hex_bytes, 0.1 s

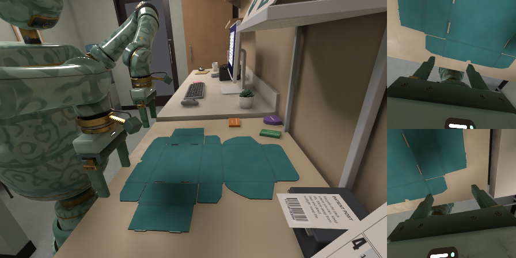R -202 260 347, 0 100 0, -11 0 -99, 92. L -179 238 633, 0 100 1, -11 1 -99, 77. Base. Camera 364, -4 42 91, 100 9 0

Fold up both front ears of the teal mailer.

8028008488008008006217FF71C87C800800800878800800800
